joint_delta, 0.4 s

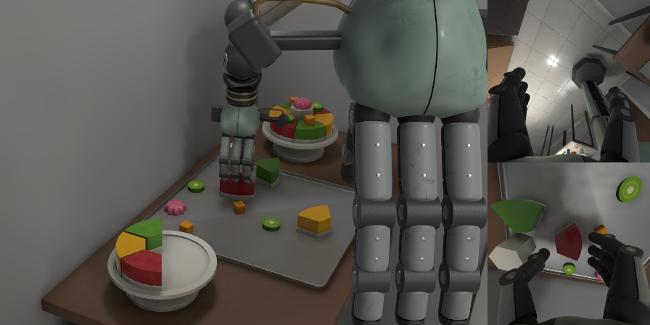R joints 72 68 -106 80 -56 -1 23, 452 -522 70, 0 0 -100, 18 98 0, 61, tips 0 -40 145, 23 39 146, 0 39 146, -23 39 146. L joints -11 137 23 116 -71 43 -132, 430 358 516, 0 0 -100, 0 -100 0, 126, tips 0 76 145, 23 -74 147, 0 -74 147, -23 -74 147. Torso joints 864. Base. Camera 542 699 741, -7 -88 -47, -100 6 4

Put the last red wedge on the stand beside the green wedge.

R464474497458537514491485t500508500i500492500m500492500r500492500 L501500500500500500500500 B500500500
